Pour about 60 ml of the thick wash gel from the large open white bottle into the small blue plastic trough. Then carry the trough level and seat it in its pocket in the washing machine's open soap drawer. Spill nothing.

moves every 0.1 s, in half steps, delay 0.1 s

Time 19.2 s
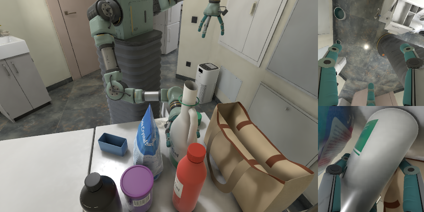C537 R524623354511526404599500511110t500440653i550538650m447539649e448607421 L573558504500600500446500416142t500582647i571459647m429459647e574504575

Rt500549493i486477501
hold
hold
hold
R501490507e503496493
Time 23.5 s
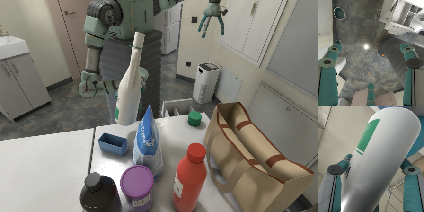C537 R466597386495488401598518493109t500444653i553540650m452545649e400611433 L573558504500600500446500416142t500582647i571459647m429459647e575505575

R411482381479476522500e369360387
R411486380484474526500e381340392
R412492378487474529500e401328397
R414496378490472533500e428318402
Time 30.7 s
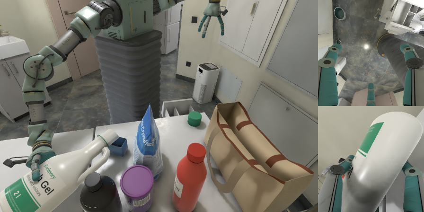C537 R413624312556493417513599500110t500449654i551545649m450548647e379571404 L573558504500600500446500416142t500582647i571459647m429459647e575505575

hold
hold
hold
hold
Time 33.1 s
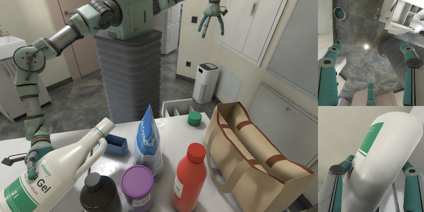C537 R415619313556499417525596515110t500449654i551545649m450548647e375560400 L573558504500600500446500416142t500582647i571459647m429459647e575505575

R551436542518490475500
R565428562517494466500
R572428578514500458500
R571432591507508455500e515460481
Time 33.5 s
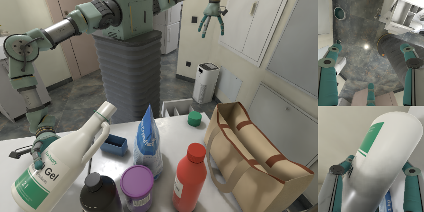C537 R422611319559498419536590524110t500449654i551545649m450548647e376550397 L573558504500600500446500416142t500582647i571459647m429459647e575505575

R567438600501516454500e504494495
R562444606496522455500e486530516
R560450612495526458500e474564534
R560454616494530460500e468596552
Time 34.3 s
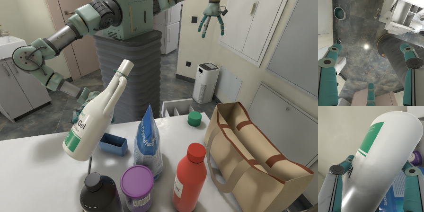C537 R442598352527478406577564507110t500448654i551545649m450548647e372563405 L573558504500600500446500416142t500582647i571459647m429459647e575505575

R574476634507534475500e566674593
R577482631510530478500e589666594
R581486628513528480500e612656598
R584494625517522481500e629640599
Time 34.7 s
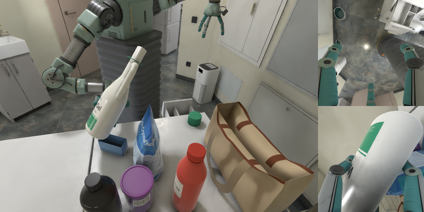C537 R454597373506481402585552495110t500448654i551545649m450548647e380591420 L573558504500600500446500416142t500582647i571459647m429459647e575505575

R590498621520520480500e641624602
R596504613522514479500e648604601
R604508605525510478500e652584601
R612516592527506475500e652564596
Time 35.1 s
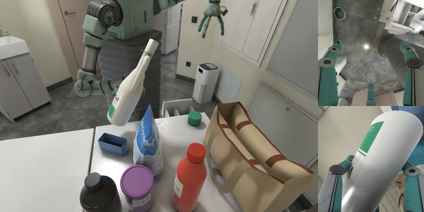C537 R468598391493493400590543491110t500448654i551544649m450548648e401613437 L573558504500600500446500416142t500582647i571459647m429459647e575505575

R621520578527504473500e649544588
R628524552525500469500e644526571
R632526528524498467500e637512550
R631526495518498464500e627500524
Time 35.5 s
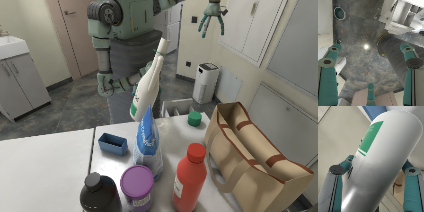C537 R490604402491511401596527494110t500448654i552544649m451548648e430622454 L573558504500600500446500416142t500582647i571459647m429459647e575505575

R627524465515502465500e621490499
R617518434510506467500e614480476
R607514412509508471500e609472461
R591510394505512474500e603464450
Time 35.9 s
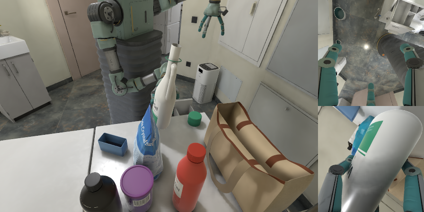C537 R510609394491520402599510493109t500447654i552543649m451547648e448620452 L573558504500600500446500416142t500582647i571459647m429459647e575505575

R578508384505516478500e600456442
R564506375503522484500
R554506375503524488500
R540508384504524491500
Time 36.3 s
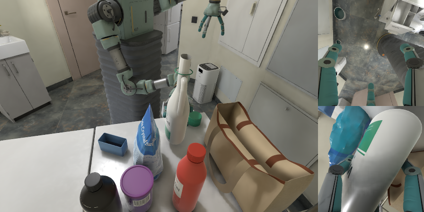C537 R521612377484524404599501484109t500447654i553542649m452547648e460615446 L573558504500600500446500416142t500582647i571459647m429459647e575505575

R530510399505522494500
R519516423503518497500
R511522446503512499500
R503526469500508500500
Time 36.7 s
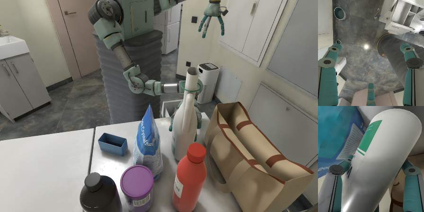C537 R526617360473527408596498471109t500447654i553542649m452547648e474605437 L573558504500600500446500416142t500582647i571459647m429459647e575505575

R498524486
R497514497
hold
hold
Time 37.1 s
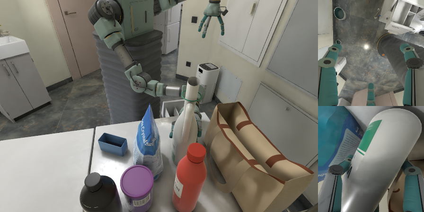C537 R526621358471528408595498470109t500447654i553542649m452547648e476603436 L573558504500600500446500416142t500582647i571459647m429459647e575505575

hold
hold
hold
R497492503
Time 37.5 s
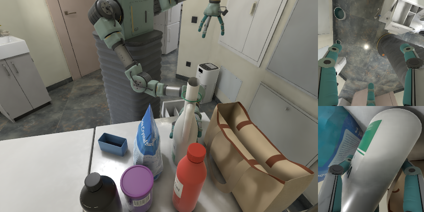C537 R526621358472528408595498470109t500447654i553542649m452547648e476603436 L573558504500600500446500416142t500582647i571459647m429459647e575505575

R497494503
R497496503
hold
R498496504
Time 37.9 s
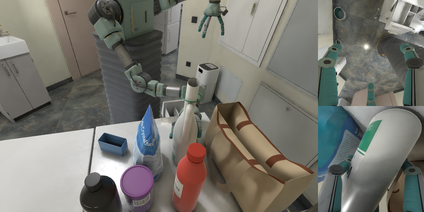C537 R526622358471527408595498470109t500447654i553542649m452547648e476603436 L573558504500600500446500416142t500582647i571459647m429459647e575505575

R498498504
hold
R497498503
hold
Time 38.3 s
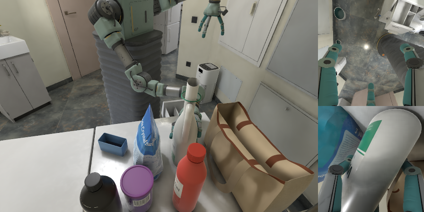C537 R526622358471527408595498470109t500447654i553542650m452547648e476603436 L573558504500600500446500416142t500582647i571459647m429459647e575505575

hold
Rt500497499i508505500m492505500
Rt500463489i508504499m491504500
Rt500457485i519502496m481497498
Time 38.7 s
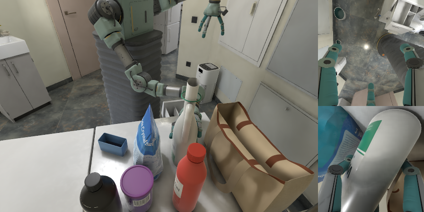C537 R527622358472527408595498470124t500437652i557545650m446551648e476603436 L573558504500600500446500416142t500582647i571459647m429459647e575505575

R496506500502500501500t500459481i522503493m474493495
Rt500488494i513503496m471491492
Rt500506503i502502499m477494492
Rt500512507i495500501m488500494
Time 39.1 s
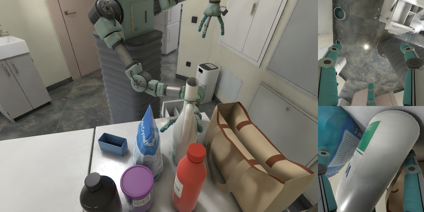C537 R527622358471527408595499470142t500402638i576548644m418545642e477603436 L573558505500600500446500416142t500582647i571459647m429459647e575505575

Rm505507501
Rt500504502
hold
hold
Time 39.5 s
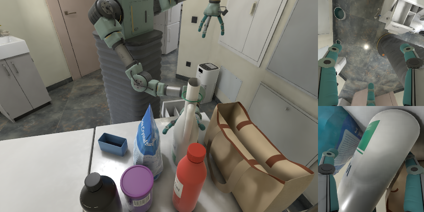C537 R527622359471527408595499470142t500412644i571547646m417553639e477603436 L573558505500600500446500416142t500582647i571459647m429459647e575505575

hold
R500502500t500510503i496492501m512488508
R508502506t500517503i490488501
R514498522
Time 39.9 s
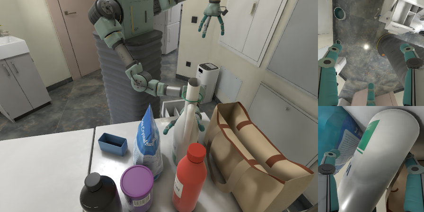C537 R527622359471527408595499470142t500419646i568543647m423548643e477603436 L573558505500600500446500416142t500582647i571459647m429459647e575505575

R517492540t500508500i503499500
R513482565t500504500
R509472583e506514546
R496460601497496503500t500503500e489526554
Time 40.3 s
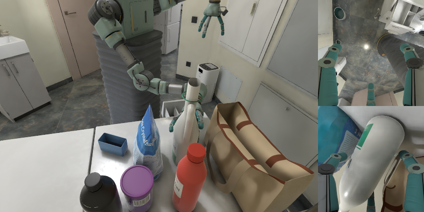C537 R530621365471527408595498470138t500431647i569539647m429542647e479603440 L573558504500600500446500416142t500582647i571459647m429459647e575505575

R483448613493492506500t500504500
R459440622487488510500t500504500
R434432624481484513500t500504500
R402434612477482516500
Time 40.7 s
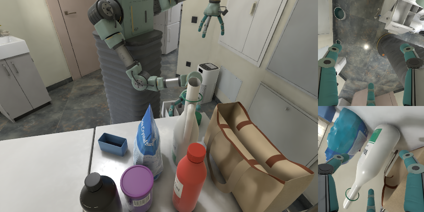C537 R527611385476521405597501476135t500436647i569540647m429541647e471611452 L573558505500600500446500416142t500582647i571459647m429459647e575505575

R376436591477484516500t500502500e371558519
R351448559478488514500t500502500e356548495
R337458526482492512500e349536476
R333470491487498510500e345522464
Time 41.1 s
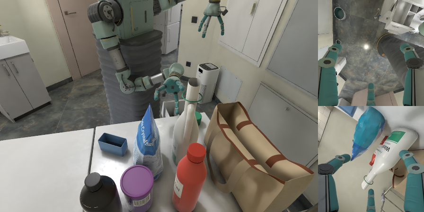C537 R506602398483509402598507484133t500439647i569540647m429541647e449620454 L573558505500600500446500416142t500582647i571459647m429459647e575505575

R333476463491502505500t500495501i493496503m507496503e349510457
R339484439496504500500t500512501i470483505m530482506e353496452
R346490423499504497500t500498499i495497499m505497499e356486449
R355494407502504495500t500501499i498499497m501499497e362474447
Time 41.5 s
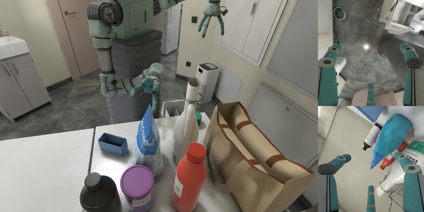C537 R480600390482505402598508483103t500444648i552530651m447531651e424621447 L573558505500600500446500416142t500582647i571459647m429459647e575505575

R364496393504502491500t500497499i502501496m497502495e368464443
R376498381508498486500t500502499i495497498m504498497e372450439
R387500371514494482500t500506500i492495499m507496499e373436432
R406502362524484476500t500508500i490495500m510494500e371416421
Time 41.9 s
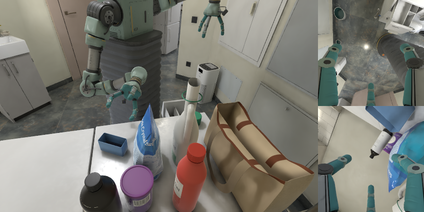C537 R462600375483509402598504483106t500441646i553530647m445532647e407616441 L573558504500600500446500416142t500582647i571459647m429459647e575505575

R423504358533474471500i491495500m511494500
R448506381542468469500t500504500i495498500m509494500
R470508410551466468500t500504500i497498500m504498500
R486508448558470473500i487492499m512493499e423398437
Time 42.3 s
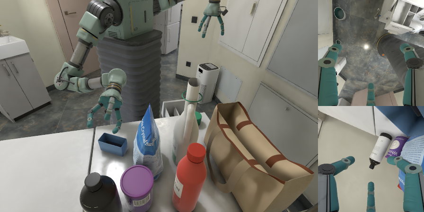C537 R450602353499528404599490496086t500449647i544525647m456525647e386601428 L573558504500600500446500416142t500582647i571459647m429459647e575505574

R494510475561476477500t500526494i463478487m537479487e444408444
R495510496562484484500t500501500i501501500m499500500
R494510508562492488500t500494501i513508502m488507502
R491510516563498495500t500487502
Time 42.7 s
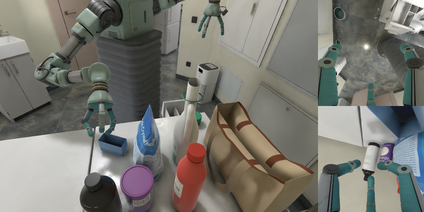C537 R449605349516560421597477502065t500456646i533519646m466519646e374583418 L573558504500600500446500416142t500582647i571459647m429459647e575505574

R489510519564502498500
R489510524567506501500
R488510527570510505500
R487510534573514508500
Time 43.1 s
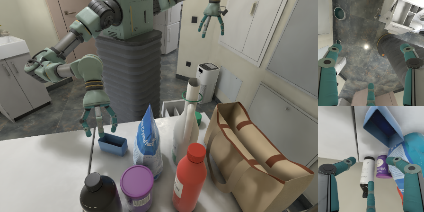C537 R447608352516581443597476493080t500452647i542524646m458524646e374576412 L573558504500600500446500416142t500582647i571459647m429459647e575505574

R486510537576518512500
R488512541575520514500
R488512541568520515500
R493512536555518514500
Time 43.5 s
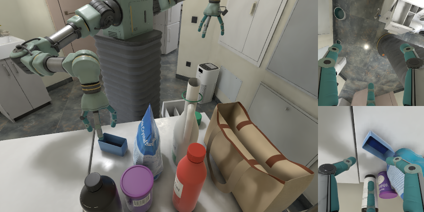C537 R445611358507598479597488477081t500452647i542524646m458524646e376560400 L573558504500600500446500416142t500582647i571459647m429459647e575505574

R494512528539514511500
R495508517523508508500
hold
hold
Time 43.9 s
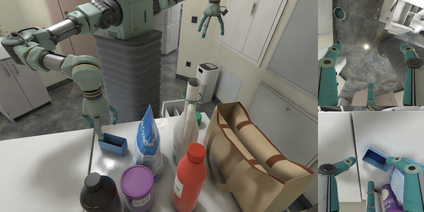C537 R445614362500600500595500468081t500452647i542524646m458524646e381547393 L573558504500600500446500416142t500582647i571459647m429459647e575505575

R498496505
hold
hold
hold
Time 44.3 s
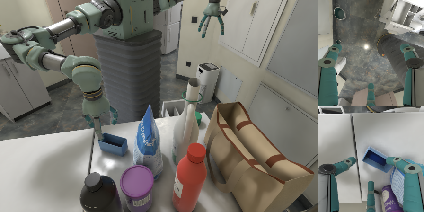C537 R444614362500600501595501468081t500452647i542524646m458524646e381546392 L573558504500600500446500416142t500582647i571459647m429459647e575505575

hold
R497498503
hold
hold
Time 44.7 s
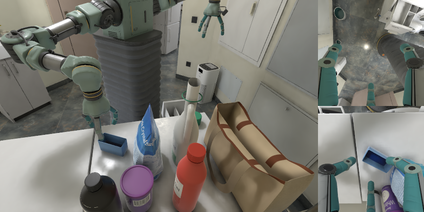C537 R444614362500600501595500469081t500452647i542524646m458524646e381546392 L573558504500600500446500416142t500582647i571459647m429459647e575505575

hold
hold
R498512505t500503500i496498500m504498500
R501528507t500509499i489493499m511494499
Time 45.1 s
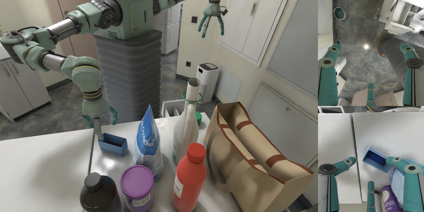C537 R444614362500600501595500469081t500452647i542524646m458524646e381547393 L573558504500600500446500416142t500582647i571459647m429459647e575505575

R501550507498502499500t500504500i495497500m505497500
R504560506t500498500i503501500m497501500
R501560507
R500550504i504503500
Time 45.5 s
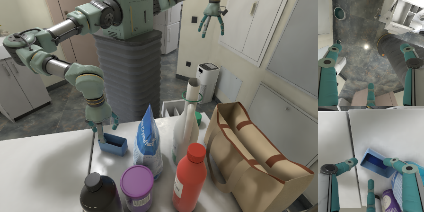C537 R445622363500600501595500468072t500455646i538521646m462522646e382548392 L573558504500600500446500416142t500582647i571459647m429459647e575505575

R500540504e507548510
R500532504e507546510
R498520504
hold
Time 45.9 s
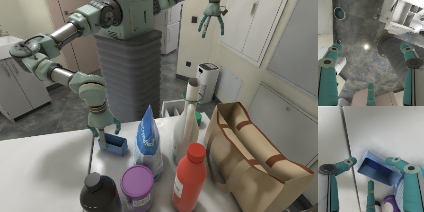C537 R445630363500600500595500468077t500453646i540523646m459523646e383556394 L573558504500600500446500416142t500582647i571459647m429459647e575505575

R498500504
R498498504
hold
hold
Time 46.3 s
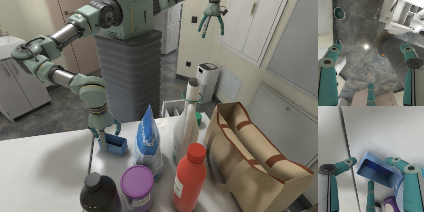C537 R445630363500600500595500468077t500453646i540523646m459523646e383557394 L573558504500600500446500416142t500582647i571459647m429459647e575505575

hold
Rt500504500i497498500m504498500
Rt500505500i496497500
Rt500505500i496497500m504498500
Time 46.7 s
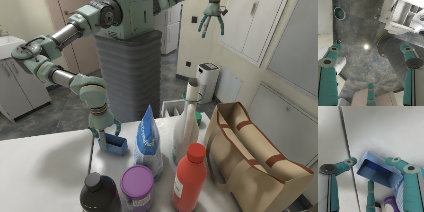C537 R445630363500600500595500468074t500455646i539523646m461522646e383557394 L573558504500600500446500416142t500582647i571459647m429459647e575505575

Rt500505500i496497500m504498500
Rt500505500i496498500m504498500
Rt500505500i496498500m504498500
Rt500505500i496498500m504498500
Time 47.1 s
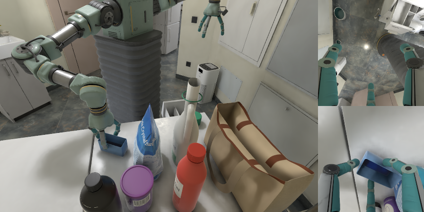C537 R445630363500600500595500468062t500462646i534520646m465520646e383557394 L573558504500600500446500416142t500582647i571459647m429459647e575505575

Rt500505500i496498500m504498500
Rt500505500i496498500m504498500
Rt500501500i498499500m502499500
Rt500505498i493496498m507496498
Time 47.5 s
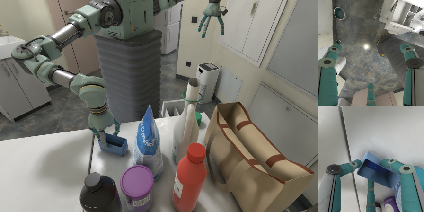C537 R445630363500600500595500468056t500466647i532518647m468518647e383557394 L573558504500600500446500416142t500582647i571459647m429459647e575505575

Rt500509497i487493496m513493496
Rt500510497i486492495m515492495
hold
hold
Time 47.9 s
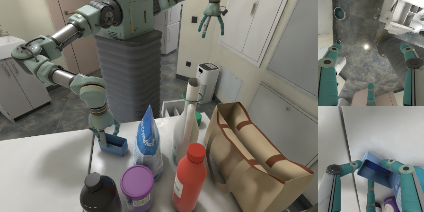C537 R445631363500600500595500468053t500467646i531517646m469517646e383557394 L573558504500600500446500416142t500582647i571459647m429459647e575505575

Rm513493496
hold
hold
hold
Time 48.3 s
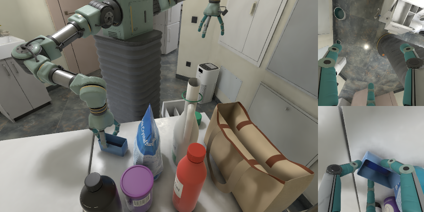C537 R445630363500600500595500468052t500467646i531517646m469517646e383557394 L573558504500600500446500416142t500582647i571459647m429459647e575505575

hold
hold
hold
R498494504
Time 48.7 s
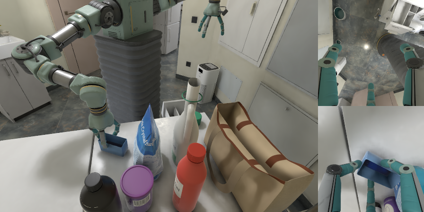C537 R445630363500600500595500468052t500467646i530517646m469517646e383557394 L573558504500600500446500416142t500582647i571459647m429459647e575505575

R498486504i486494496m514493496
R497476503
R494462504
R490450507
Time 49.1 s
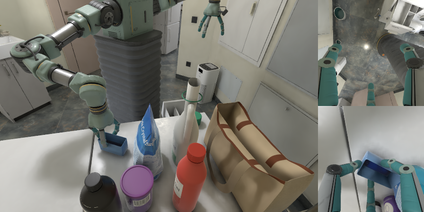C537 R445628363500600500595500468052t500467646i530517646m469517646e383554393 L573558504500600500446500416142t500582647i571459647m429459647e575505575

R487442510
R486442511
R488448512
R489458510
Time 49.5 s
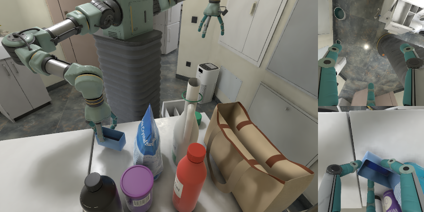C537 R444621364500600500595500468052t500468646i530517646m469517646e381548393 L573558504500600500446500416142t500582647i571459647m429459647e575505575

R492472508
hold
hold
R498494504
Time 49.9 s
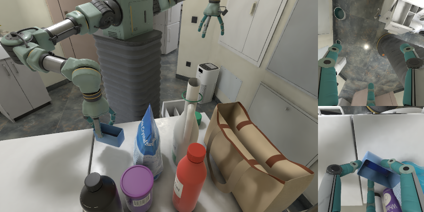C537 R443617365500600500595500468052t500468646i530517646m469517646e379548394 L573558504500600500446500416142t500582647i571459647m429459647e575505575

hold
hold
R501498507500494500500
R505500513500486500500
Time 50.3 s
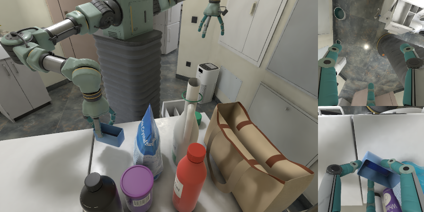C537 R443617365500600500595500468052t500468646i530517646m469517646e379548394 L573558504500600500446500416142t500582647i571459647m429459647e575505575

R513502521500476500500i486495496m514494496
R519504530500468500500
R527506543499456497500
R530506555501448498500e520482485
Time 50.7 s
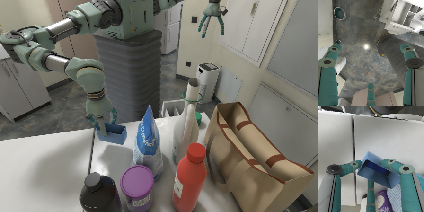C537 R446618368500600500599500484052t500468646i530518646m469517646e381546393 L573558504500600500446500416142t500582647i571459647m429459647e575505575

R537504569501440498500e522492486
R542500582500436500500e525520489
R552494595500432500500e531558494
R561492604500430500500e545592498
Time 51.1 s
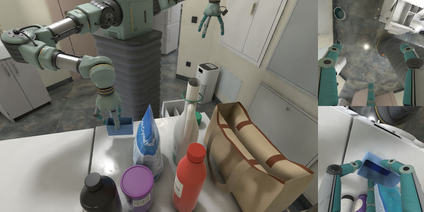C537 R452619378500600501599500513052t500468646i530518646m469517646e383545391 L573558504500600500446500416142t500582647i571459647m429459647e575505575

R576490604501430498500i486494496m515494496
R589490601501430498500
R600490595501430498500
R607490589501430498500
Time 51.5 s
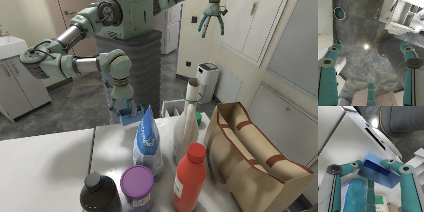C537 R464618394500600501587500549052t500468646i530518646m469518646e391559390 L573558504500600500446500416142t500582647i571459647m429459647e575505574

R611492585499430497500e644580496
R613492581499430497500e650568501
R613494581499430497500e654556507
R613494581500430500500e655546512
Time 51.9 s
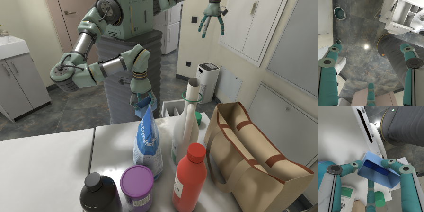C537 R482618407500600501562499579052t500468646i530518646m469518646e412573389 L573558504500600500446500416142t500582647i571459647m429459647e575505574

R613496581500430500500e653528516
R613496581500430500500m516494495e649516518
R610498577501430498500e642502521
R606502576501432498500e633504531
